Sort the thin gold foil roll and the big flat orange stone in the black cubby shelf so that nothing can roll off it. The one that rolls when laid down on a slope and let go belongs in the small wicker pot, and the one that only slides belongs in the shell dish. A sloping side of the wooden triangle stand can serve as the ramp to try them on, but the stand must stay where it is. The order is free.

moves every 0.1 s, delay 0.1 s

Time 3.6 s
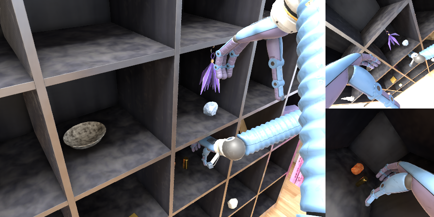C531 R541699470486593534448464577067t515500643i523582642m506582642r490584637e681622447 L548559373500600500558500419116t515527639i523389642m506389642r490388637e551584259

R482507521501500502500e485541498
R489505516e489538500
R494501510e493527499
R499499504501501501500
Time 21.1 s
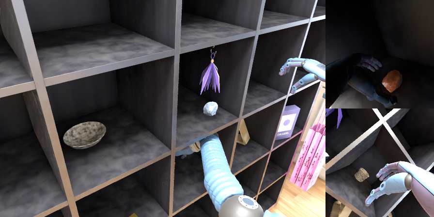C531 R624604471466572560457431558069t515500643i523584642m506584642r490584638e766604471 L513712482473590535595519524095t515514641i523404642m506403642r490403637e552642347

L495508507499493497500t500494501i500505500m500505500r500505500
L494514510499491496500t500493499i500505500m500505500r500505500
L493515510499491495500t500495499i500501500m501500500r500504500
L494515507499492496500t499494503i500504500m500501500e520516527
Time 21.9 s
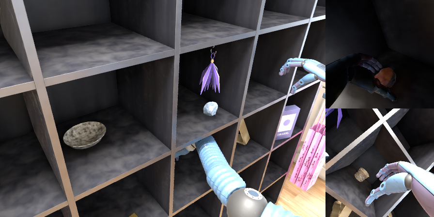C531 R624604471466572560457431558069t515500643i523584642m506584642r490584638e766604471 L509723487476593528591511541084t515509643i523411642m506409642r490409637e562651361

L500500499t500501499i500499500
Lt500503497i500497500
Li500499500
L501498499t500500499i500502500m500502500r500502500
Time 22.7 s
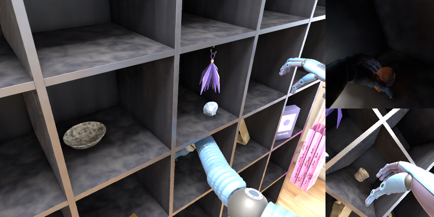C531 R624604471466572560457431558069t515500643i523584642m506584642r490584638e766604471 L509724487476593528590511542073t515504642i523416642m506416642r490415637e562652362

Lt500501500i500505500m500505500r500505500
Li500505500m500505500r500505500
Li500505500m500505500r500505500
Li500505500m500505500r500505500
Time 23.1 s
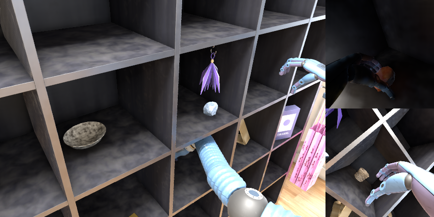C531 R624604471466572560457431558069t515500643i523584642m506584642r490584638e766604471 L509724487476593528590511542068t515505642i523422642m506421642r490420637e562652361

Li501500500m500505500r500505500
Li500499500m500505500r500505500
Lm500505500r500505500
L500498499m500505500r500505500
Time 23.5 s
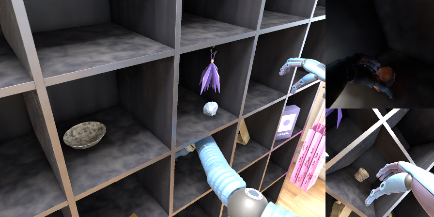C531 R624604471466572560457431558069t515500643i523584642m506584642r490584638e766604471 L509724487476593528590511542065t515505642i523422642m506428642r490428637e562652361

Lt500493502i500505499m500502499
Lt500479504i499512498m500504498
Lt501465505i498518496m500508497
Lt501465503i498519495m500511496
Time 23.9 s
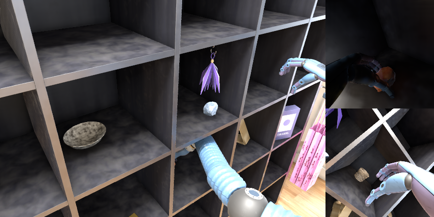C531 R624604471466572560457431558069t515500643i523584642m506584642r490584638e766604471 L509723487476593528590511542058t514500644i523425642m506428642r490431637e562652362

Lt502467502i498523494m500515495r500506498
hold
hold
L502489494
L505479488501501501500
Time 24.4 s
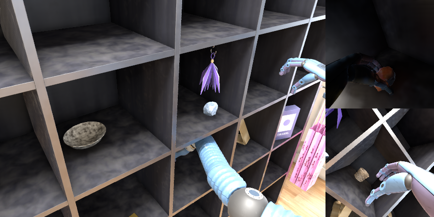C531 R624604471466572560457431558069t515500643i523584642m506584642r490584638e766604471 L509723487475593528590511542053t515494646i523425642m506428642r490432637e562652362

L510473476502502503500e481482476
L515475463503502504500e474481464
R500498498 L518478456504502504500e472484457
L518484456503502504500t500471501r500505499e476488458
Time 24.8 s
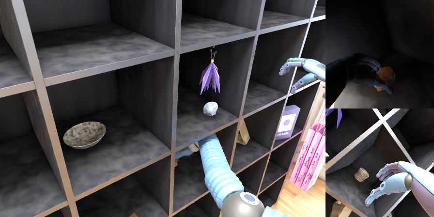C531 R624604471466572560457431558069t515500643i523584642m506584642r490584638e766604471 L513714478472591531591514540053t515494646i523425642m506429643r490432637e553644349

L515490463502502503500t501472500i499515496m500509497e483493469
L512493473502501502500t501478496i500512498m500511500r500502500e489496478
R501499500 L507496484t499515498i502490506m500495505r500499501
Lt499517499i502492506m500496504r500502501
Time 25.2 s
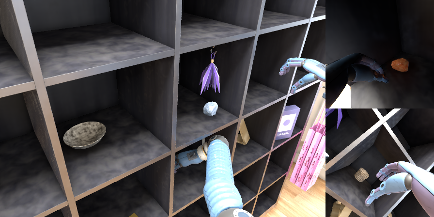C531 R623604471466572560457431558069t515500643i523584642m506584642r490584638e765604471 L520709462468588536591517539000t515459645i522449638m506447639r490437636e544638332

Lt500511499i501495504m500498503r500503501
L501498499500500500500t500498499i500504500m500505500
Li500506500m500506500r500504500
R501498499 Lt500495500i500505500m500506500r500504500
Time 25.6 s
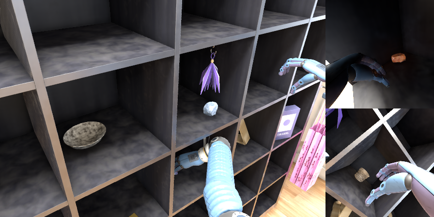C531 R623604471466572560457431558069t515500643i523584642m506584642r490584638e765604471 L520709461468588536591517539013t515473644i523444642m506445642r490440637e544638332

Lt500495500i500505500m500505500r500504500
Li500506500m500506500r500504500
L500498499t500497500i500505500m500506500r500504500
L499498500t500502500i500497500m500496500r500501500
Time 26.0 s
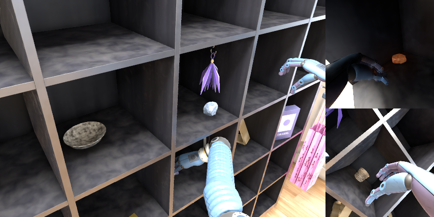C531 R623604471466572560457431558069t515500643i523584642m506584642r490584638e765604471 L520709461468588536591517539001t515468644i523451643m506452642r490445637e544638332

L495499507497502502500t500507500i500491500m500490500r500496500
L490500515493504504500t500510500i500488500m500487500r500492500
L485501523490507505500t500511500i500489500m500488500r500490500e515502529
L480502527487509506500t500511500i500489500m500489500r500490500e519503535
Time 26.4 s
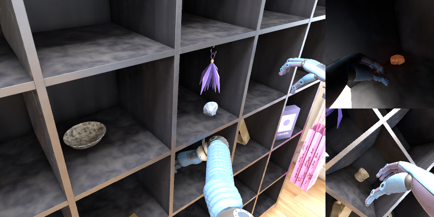C531 R623604471466572560457431558069t515500643i523584642m506584642r490584638e765604471 L516710466467589531592523533019t515475644i523441642m506442642r490440637e547638339

L477502530486510506500t500512500i500489500m500489500r500490500e522506538
L477502529487510506500t500512500i500489500m500490500r500490500e523508538
L481502522490508505500t500511499i500490500m500490500r500489500
L486502516492506504500t500511499i500490500m500489500r500489500
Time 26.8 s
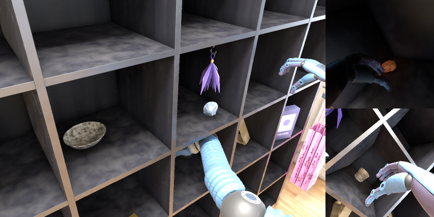C531 R623604471466572560457431558069t515500643i523584642m506584642r490584638e765604471 L506712478463591518593535515047t515490644i523427642m506427642r490427637e555639352

L488502512493506503500t500511498i500490500m500489500r500489500
L488501511493506502500t500511498i500489500m500489500r500489500
L488501511494506502500t500511498i500489500m500490500r500489500
L489501511494505502500t500510502i500489500m500489500r500490500
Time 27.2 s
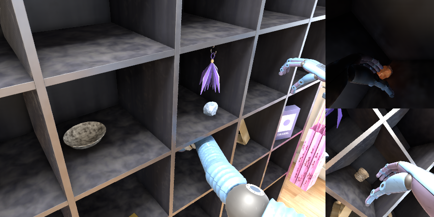C531 R624604471466572560457431558069t515500643i523584642m506584642r490584638e766604471 L501713482461592511592538504071t515502643i523415643m506415642r490414637e559642357

L489502510493505501500t500507501i500490500m500490500r500490500
L489501509493506501500t500506499
L489501508494506501500t500506497r500497500
L489501507494506500500
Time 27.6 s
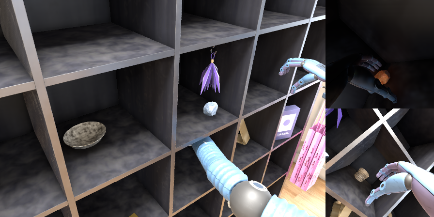C531 R624605471466572560457431558069t515500643i523584642m506584642r490584638e765604471 L495715488461592504591540490096t515513643i523402643m506402642r490401637e564646364

L490501506493506500500
L491501505494505500500t500501499
L495500503497503500500
L498498500
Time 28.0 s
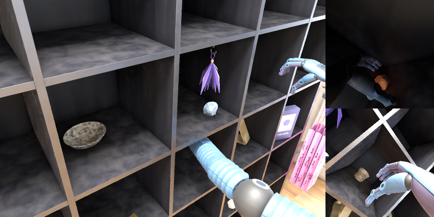C531 R624604471466572560457431558069t515500643i523584642m506584642r490584638e766604471 L491716490461592499591538480099t515516641i523402643m506402642r490401637e568649368

hold
hold
L495500493498503498500t500499500i500501500m500501500r500502500e502503501
L488503488497507495500t500497502i500504500m500505500r500505500
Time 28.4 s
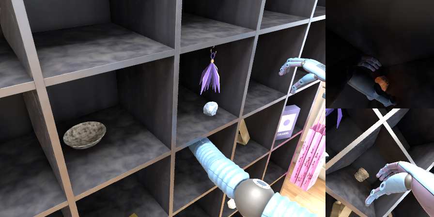C531 R624604471466572560457431558069t515500643i523584642m506584642r490584638e765604471 L491717490462592499590537479099t515515642i523402643m506402642r490401637e568649368

L483505484496510492500r500505500
L483508484495511491500i500504500m500505500r500504500
L485508486495509492500t500497500i500503500
L489507489496507493500t500495501i500501500m500501500
